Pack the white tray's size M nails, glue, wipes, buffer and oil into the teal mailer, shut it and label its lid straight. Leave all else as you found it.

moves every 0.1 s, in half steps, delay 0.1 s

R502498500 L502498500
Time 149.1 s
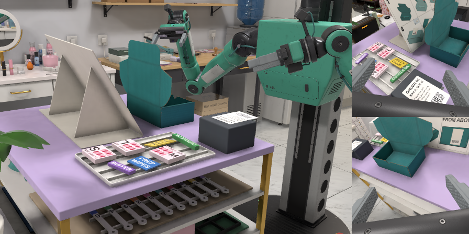C517 R491546649478544413405509529110e531602732 L551541504409536520530524592110e663590492

hold
R504496496500498500500
R505496490498496502500
R507494484498494502500e489500491
R508492477498492502500e481498487
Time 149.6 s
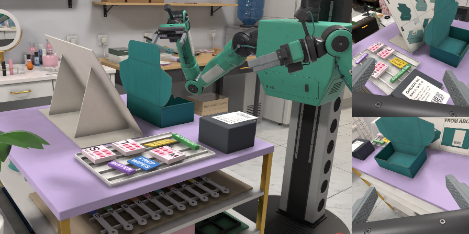C517 R492545647480543412404509526110e530602732 L551541504409536520530524592110e663589492

R510490471498490502500e475494484
R513488465498488502500e473494482
R515486459496486504500e471492480
R518484453496482504500e466490477
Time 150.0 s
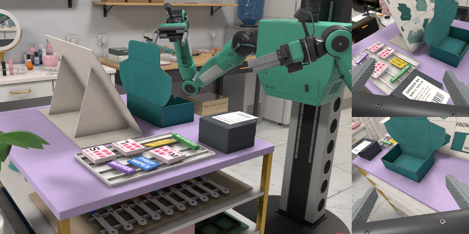C517 R494543640487541410402508518110e524601728 L551541504409536520530524592110e663589492

R522484449498480504500e460488473
R526480446498480504500e458484471
R528478444496480506500e458482471
R532478442498478506500e456478471
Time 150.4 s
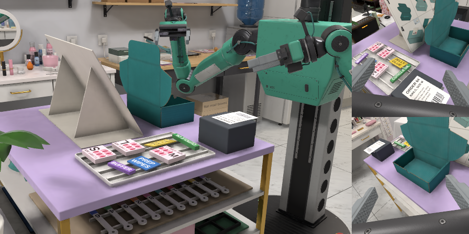C517 R498539628499539408400505503110e516597722 L551541504409536520530524592110e663589492

R535480440498476506500e454474469
R539480441500476506500e454470469
R542482443500476506500e456466469
R544480445502476506500e454460469
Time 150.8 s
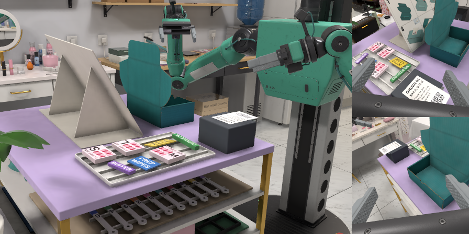C517 R506536615513539409401501486110e506591716 L551541504409536520530524592110e663589492

R544484447502478506500e458458471
R544486449502478506500
R546490451503480508500
R543492455505482508500e463446479
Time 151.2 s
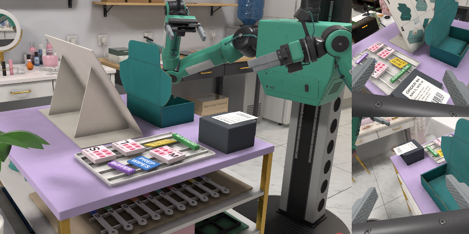C517 R514533604525543413405496470110e497581710 L551541504409536520530524592110e663589492

R541496461506484506500e469442484
R537500465508484505500e473444488
R532502468508486505500e477444490
R528504472508488507500e480442495
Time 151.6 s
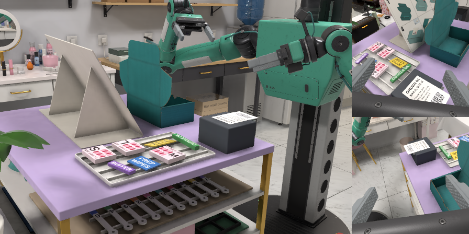C517 R522533595533549419409494460110e491569708 L551541504409536520530524592110e663589492

R524508478508490505500e484444499
R519510481508494505500e488448501
R513512485508496505500e492450505
R509512487508496503500e495448508
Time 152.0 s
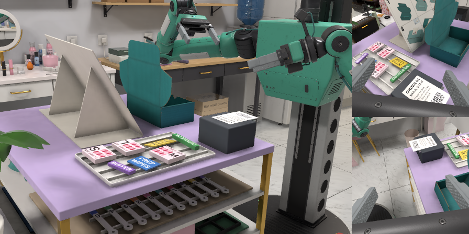C517 R526536591535555424411493454110e489557708 L551541504409536520530524592110e663590492

R503514490508498501500e499450514
R498514494506500500500e503454514
R496514498506502500500e503464514
R494512498506504500500e503464514
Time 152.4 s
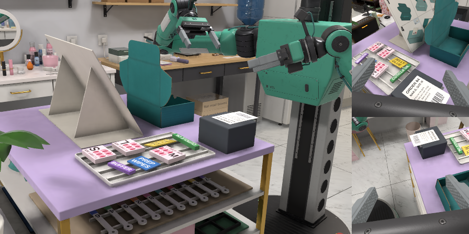C517 R525539589535559427412496453110e489547711 L551541504409536520530524592110e664589492

R490512499504504500500e505468514
R490510501504504500500e505474514
R490510503504504498500e507478515 Le500500500
R488510503502506498500e509478513
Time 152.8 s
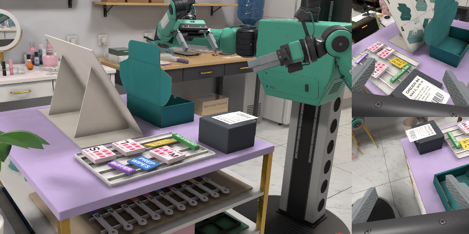C517 R523541589534561428410497456110e491541714 L551541504409536520530524592110e664589492

R488510503502506498500e509482515
R490506503e507482513
R490506505502504498500e506488506
R490504505e505490508
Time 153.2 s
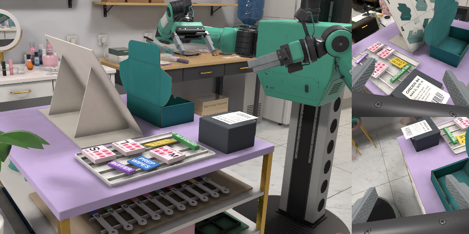C517 R520544589532562428409499459110e492538718 L551541504409536520530524592110e663589492

R492504503500504500500e504494504
R494502504500504500500e504494504
R498502504e502498502
R500500502e502494504
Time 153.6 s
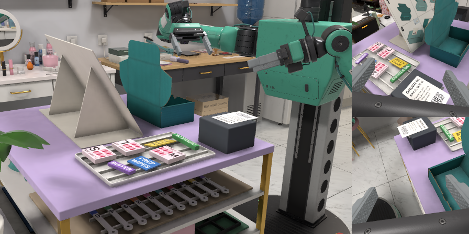C517 R518544590531562427408500461110e494536719 L551541504409536520530524592110e664589492

R500500500e498500498
Re498500498
hold
hold
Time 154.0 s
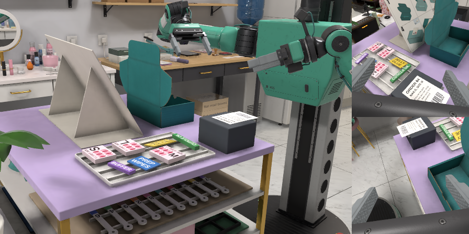C517 R518545590531562427408500461110e494536719 L551541504409536520530524592110e663589492

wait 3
R504498502
hold
hold
R504498500
hold
L504498500500500500470
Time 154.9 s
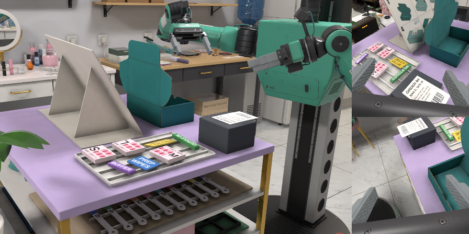C517 R518545590531562427408500461110e494536720 L551541504409536520530524592110e663589492

L512496501502492494500
L522494498505480484500
L539490493510464475500
L551488488514452467500
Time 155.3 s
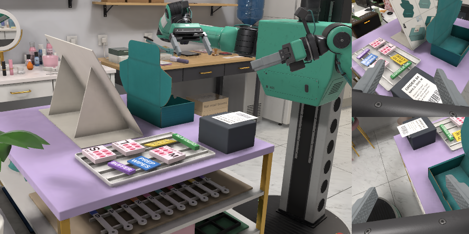C517 R518545590531562427408500461110e494536720 L554541504411543513523520595080e665584489

L562484481516440469500
L568478471516432475500
L573472467513428485500
L575468465513426493500e515428481
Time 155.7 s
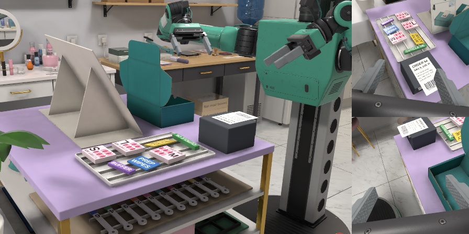C517 R518545590531562427408500461110e494536720 L566537499422560481482508598080e667571484

L572468469510430499500e544412479
L568466471508438505500e555406484
L556472478504452506500e547424491
L539480487502466506500e532446496
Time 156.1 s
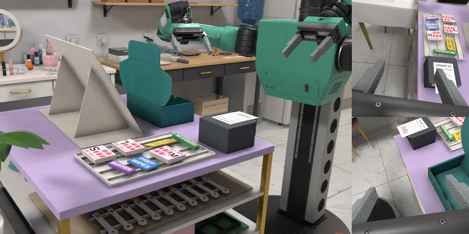C517 R518545590531562427408500461110e494536720 L581531492439562451438502579080e676553481

L521490494502482502500e516466499
L508496499502494500500
hold
hold
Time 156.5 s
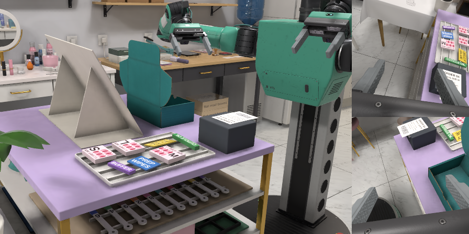C517 R518545590531562427408500461110e494536719 L584529491444562445430500571080e679549481

hold
hold
hold
L504498502
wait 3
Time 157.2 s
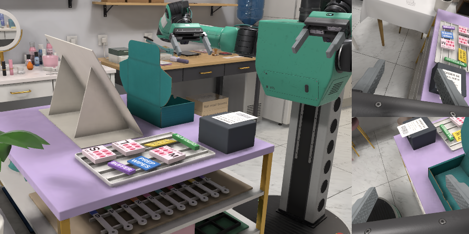C517 R518545590531562427408500461110e494536719 L585529491444562445430500571080e679549481

Le506494500
Le522474502
L502498502e536454503
Le540450507
L502496502e538452507
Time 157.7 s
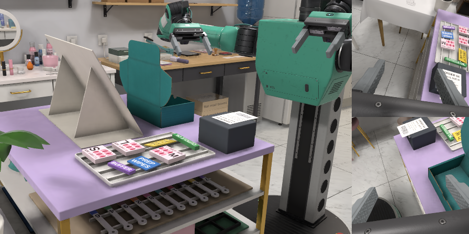C517 R518545590531562427408500461110e494536720 L584529491444562445430500571080e685541481

Le531454508
Le531452510
Le531456510
Le525458512
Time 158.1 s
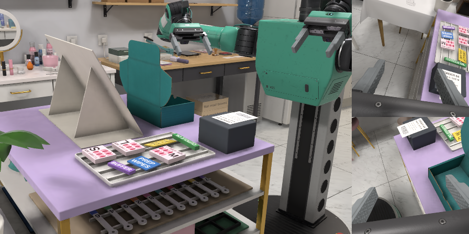C517 R518545590531562427408500461110e494536720 L584529491444562445430500571080e692531483

Le523460512
Le521458514
L502498502e521456516
Le515468511
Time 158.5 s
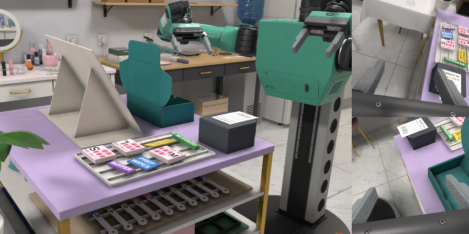C517 R518545590531562427408500461110e494536720 L585529491444562445430500571080e697522486

hold
hold
hold
B502498499
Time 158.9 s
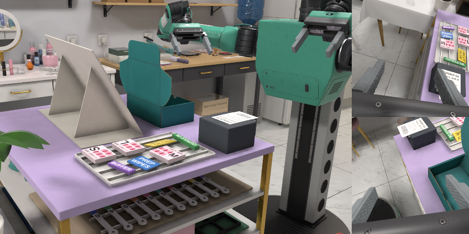C517 R518545590531562427408500461110e494536720 L584529491444562445430499571080e698520487

B510492494
B521482487
R492502501500502498500 B532472481
B539464476
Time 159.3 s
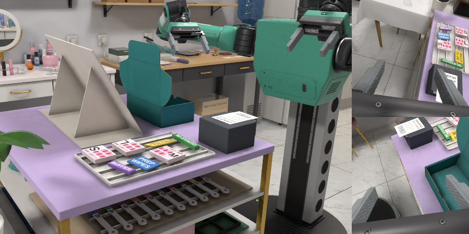C517 R511544592528562427407499464110e486536723 L575529492442562446431499573080e682520484

B544460473
B544460473
B541464475
B534470478
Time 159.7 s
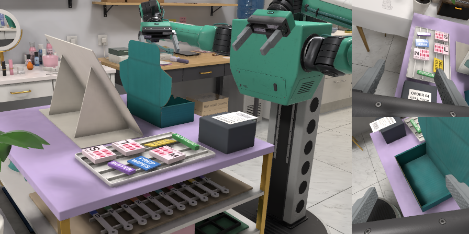C517 R482545602523562425404501471110e469536734 L538529496439562451437500578080e646520481

B525478484
B514488491
hold
hold
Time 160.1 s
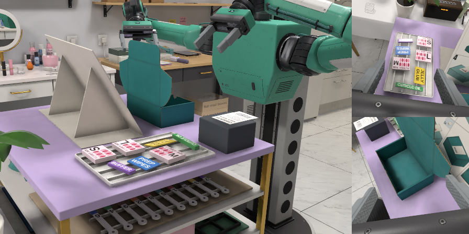C517 R468545608520561424403501475110e463536739 L520529500437562453440500580080e633520480

hold
hold
hold
hold
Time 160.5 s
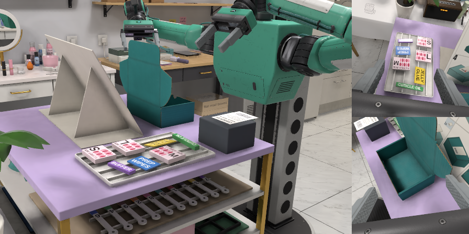C517 R469545607520562424403500475110e463536739 L521529500437562453440500580080e632520480

hold
L502500500500500500511
L494514494502500496500
L487534485507498492500
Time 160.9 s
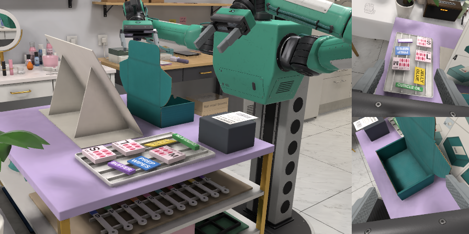C517 R470544607520562424403500475110e463536739 L521529499437562453440500580091e632520480

L476556476509496489500
L468574468511496485500
L461592461515496483500
L457602457518494479500e454518493
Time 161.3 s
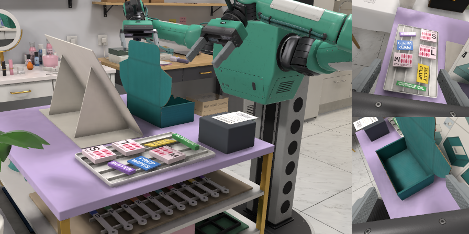C517 R469545607520562424403500475110e463536739 L515543494445571457438500579091e626525478

L455606455518494477500
L455602457518494479500
L463592461515494481500
L468578468513496485500
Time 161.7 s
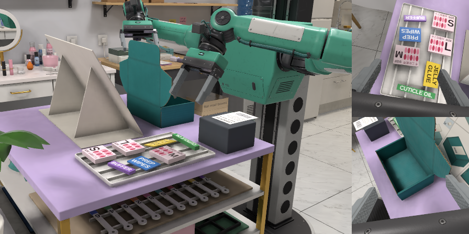C517 R469545607520562424403500475110e463536739 L505565484459584465435500576091e615529477

L478556478509498489500
L487536485507498492500
L494516494e486498501
hold
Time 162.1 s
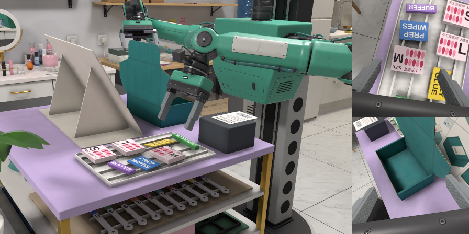C517 R469545607520562424403500475110e463536739 L501576480466589470433500574091e610531477

hold
hold
L491520491
L481542483
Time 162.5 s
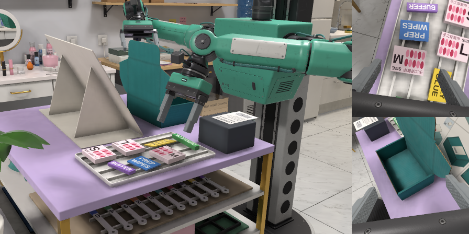C517 R469545607520562424403500475110e463536739 L501577480466589470433500574091e610532477

L477558480
L481556485
L491550491
L498540498
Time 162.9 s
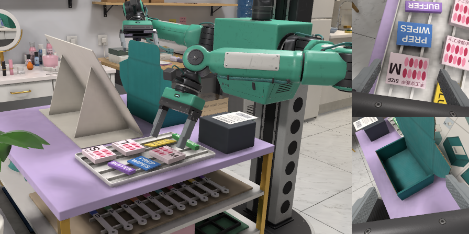C517 R469545607520562424403500475110e463536739 L496589476466589470433500574091e606537476

L502522500498500502500
hold
hold
L502498502500500500460
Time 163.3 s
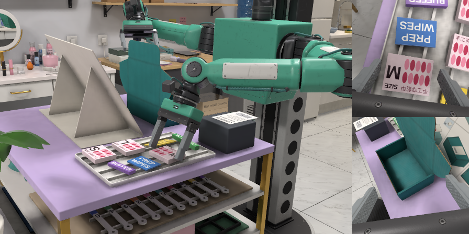C517 R469545607520562424403500475110e463536739 L496593476466589469433500574091e606538476

L502498502500500500460
L502498500500500500460
L502498500500500500490
L502494500500500500490
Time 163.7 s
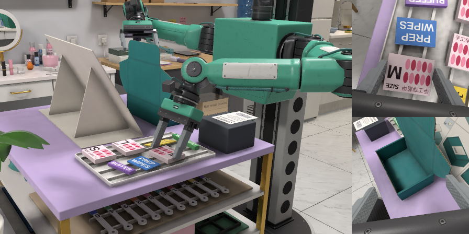C517 R469545607520562424403500475110e463536739 L496593476466589469433500574074e606538476

L502476502500500500490
L502456502
L502448502
L502452500e498478502
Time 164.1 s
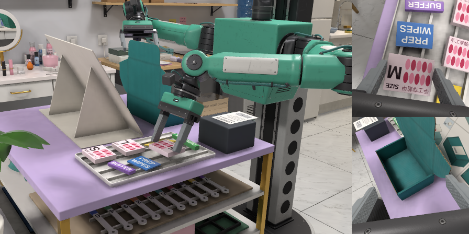C517 R469545607520562424403500475110e463536739 L496586476466589469433500574074e606536476

L502470500
hold
hold
hold
L511484517
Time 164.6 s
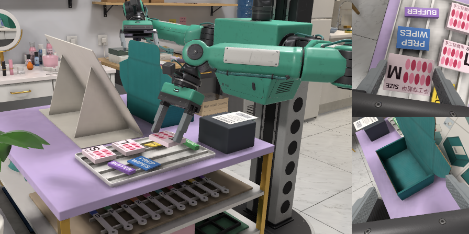C517 R469545607520562424403500475110e463536739 L496582476466589469433500574074e606534477

L519468538
L533454565
L543454589500502500500
L554470612e512480501
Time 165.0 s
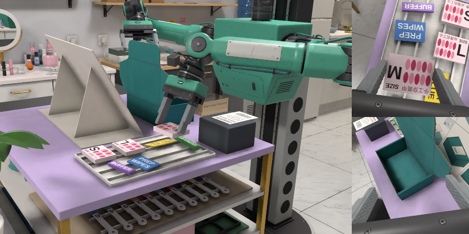C517 R469545607520562424403500475110e463536739 L501576485465588469433500575074e609531477

L557488627502504498500e502480502
L552498634502504498500
L544500640502506498500
L529500643502506498500
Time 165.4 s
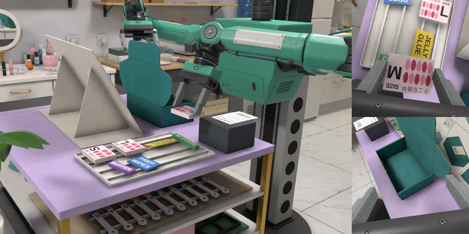C517 R469545607520562424403500475110e463536739 L511573512465589470435500576074e607527477

L515502646502506498500e404474519
L487500643502506498500e375472531
L462500638502506498500e354474549
L433500625e349480561
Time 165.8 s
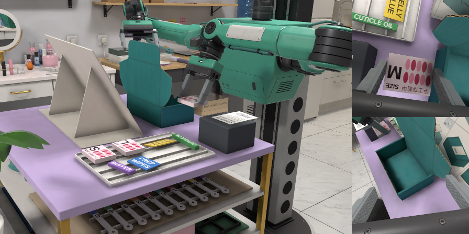C517 R469545607520562424403500475110e463536739 L512573541464589472439500579074e583522484

L413498612500502500500e356484572
L406498603500502502500e368494580
L407500595e386496582
L420508578
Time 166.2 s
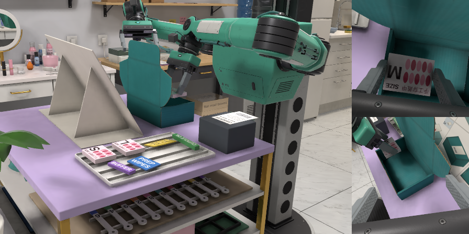C517 R469545607520562424403500475110e463536739 L493573564465589472440501580074e554519500

L438520556500502502500
L458546529
L473568508
L486576495
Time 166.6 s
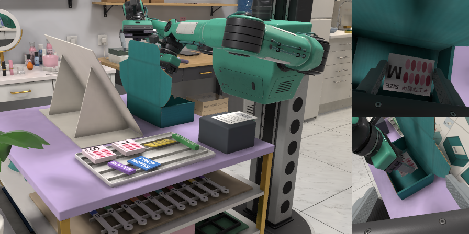C517 R469545607520562424403500475110e463536738 L481580575464589472440501580074e544524509

L492568493
L498552496
L500538500
L502520500
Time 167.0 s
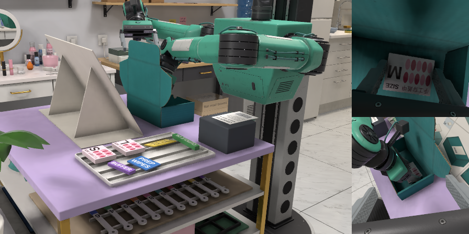C517 R469545607520562424403500475110e463536739 L479594574464589473440500580074e543531508

L502506498500500502511
hold
hold
hold
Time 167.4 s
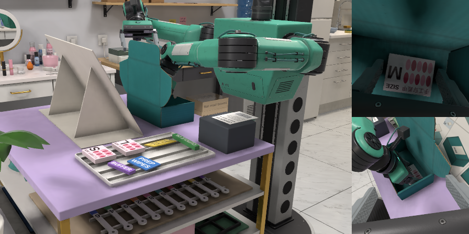C517 R469545607520562424403500475110e463536739 L479595574463589473440500580085e543532508

hold
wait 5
L504476498
L506452500e506468498
L512424505
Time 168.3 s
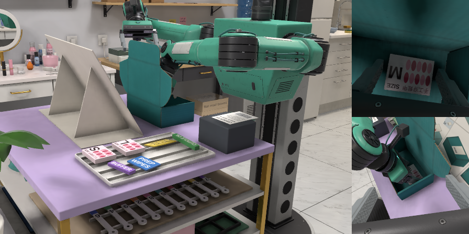C517 R469545607520562424403500475110e463536739 L479591574463589473440500580085e544529508

L517412509500500500460
L522418504500502500460
L527438492500504500460
L538464471500510500479
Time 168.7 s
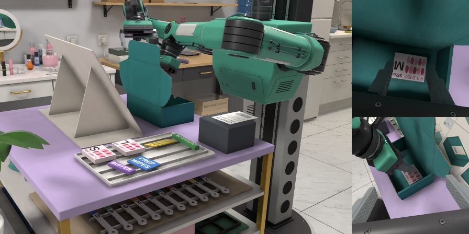C517 R469545607520561424403500475110e463536739 L483575574463589473442500581044e547520507

L550482448500516500500
L562494418500524500500
L568498399500532500500e631518407
L565500386500536500500e653526409
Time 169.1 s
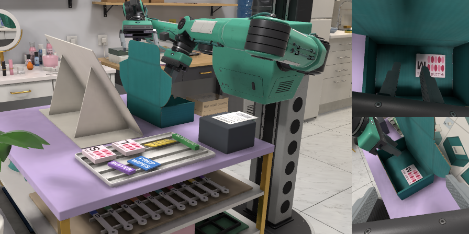C517 R469545607520561424403500475110e463536739 L495573559458589480456500590032e567521491

L555502380500538500500e664532422
L543504375498540500500
L532504372498542500500
L518504369500544500500
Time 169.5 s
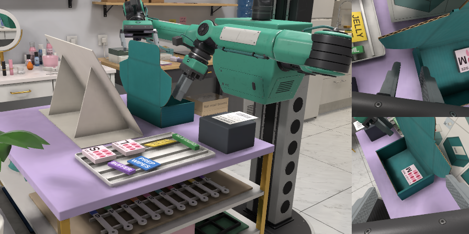C517 R469544607520561424403500475110e463536739 L504574533454589493484500599032e600529478

L508504368500544502500
L496504369498544502500
L488504371498544500500
L475504372500542500500e512516499
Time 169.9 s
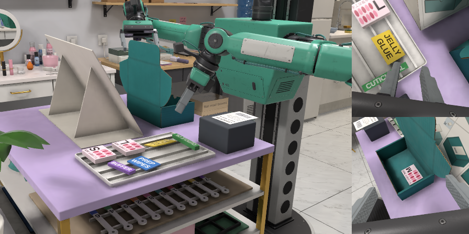C517 R470544607520562424403500475110e463536739 L503575505454588508516499599032e618536476

L465506373500542502500e484514499
L453506378498540502500e448510500
L444504384498538500500
L432502389498534500500
